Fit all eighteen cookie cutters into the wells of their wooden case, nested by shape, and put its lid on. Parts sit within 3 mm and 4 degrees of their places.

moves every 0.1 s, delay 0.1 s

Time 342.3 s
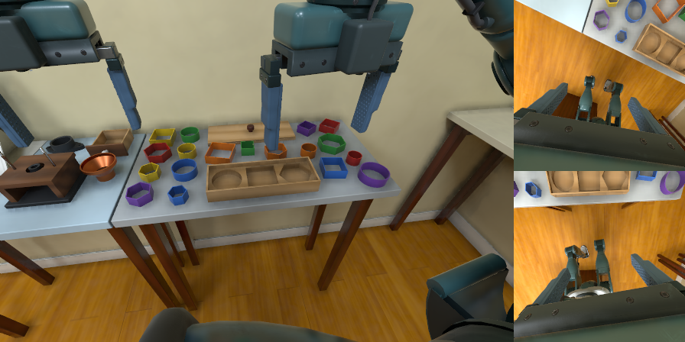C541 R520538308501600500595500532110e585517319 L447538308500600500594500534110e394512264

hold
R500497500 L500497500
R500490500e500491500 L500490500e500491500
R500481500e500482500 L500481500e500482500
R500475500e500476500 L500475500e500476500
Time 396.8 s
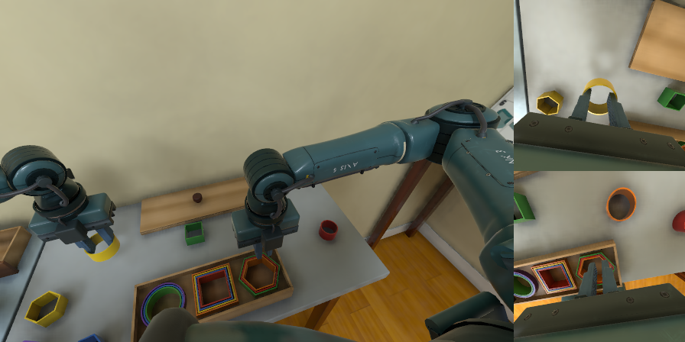C541 R506610312500600500595500532011e580547324 L421609309500600500594500534030e377540249

R513500545 L539498475499498500500
R512502543 L542501472500498500500
R510504536 L542501471500497500500
R507507524 L541500472
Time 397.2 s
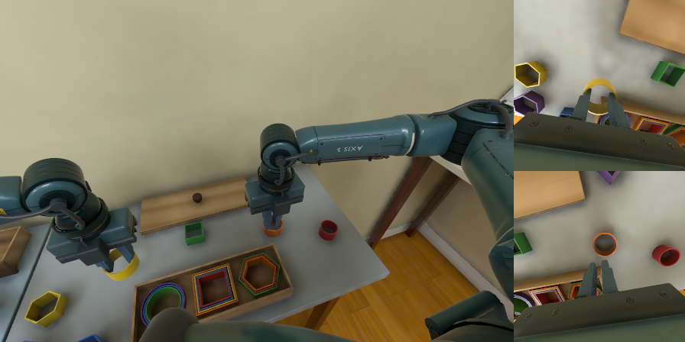C541 R511611329500600499594500533011e585546322 L438609298500600500593500538030e379541253

R504509515 L540500473499498499500
R502508507 L536501475500498499500
R500506503 L531502478500498500500e513501518
L523504485500498500500
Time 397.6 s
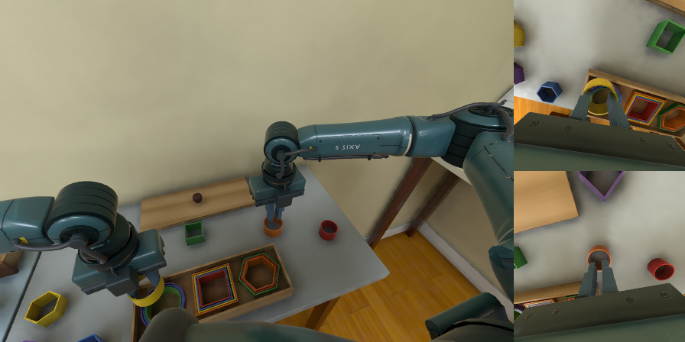C541 R513614333500600500594500533011e585547322 L453609287500600500592500540030e384542260

R500502500 L514505491
L506506495
L502505499
L500504500
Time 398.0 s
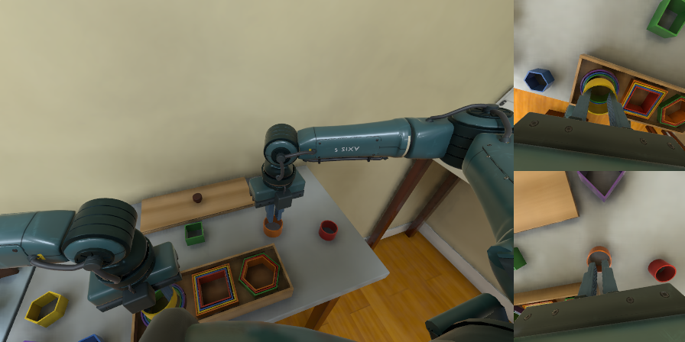C541 R513615333500600500594500533011e585547322 L457611285500600500591500541030e386543263

L500503500
hold
hold
hold
R500503500 L500502500
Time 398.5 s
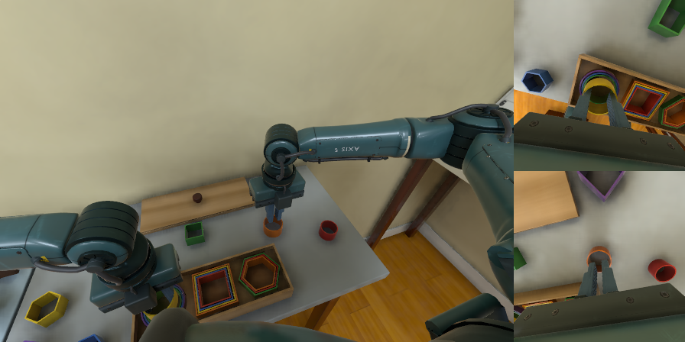C541 R513614333500600500594500533011e585547322 L457612285500600500591500541030e386544263

R500507500 L501505500
R500511500 L501507500
R500512500 L500509501
R500513500 L500512501
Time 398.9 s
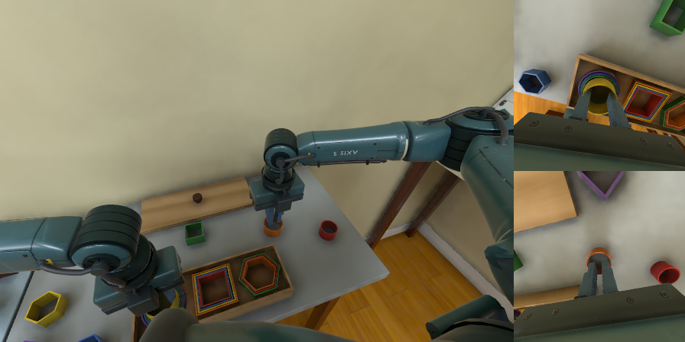C541 R513618333500600500594500533011e585549322 L457615285500600500591500541030e387546263

R500513500 L500514500
R500510500 L500513500
R500507500 L499511500
R500504500 L499507500
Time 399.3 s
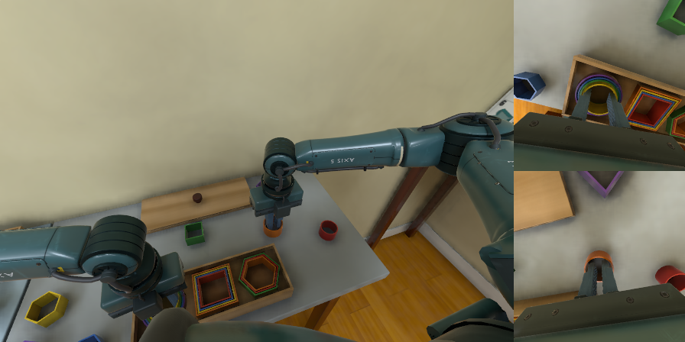C541 R513623333500600500594500533011e584551322 L457620285500600500591500541030e387549263

R500503500500500500517 L500504500500500499490
R500503500 L500502500500500499490
L500500500500500500490
R500502500
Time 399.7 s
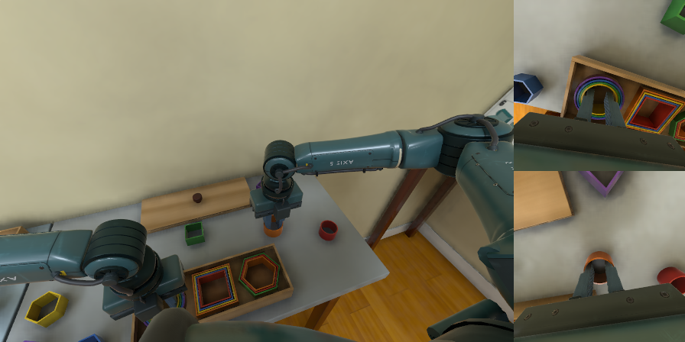C541 R513623333500600500594500533022e584551322 L457621285501600500591499541017e387549263

hold
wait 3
R500497500 L500495500
R500492500 L500489500
R500483500 L499481500
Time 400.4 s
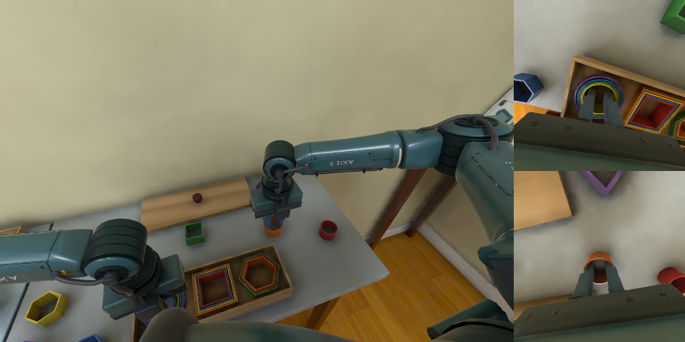C541 R513623333500600500594500533022e584551322 L457620285501600500591499541017e387548263

R500477499 L498477499500500500504
R497475497e499486502 L492478497
R493476494 L483484493
R485481487 L471491489
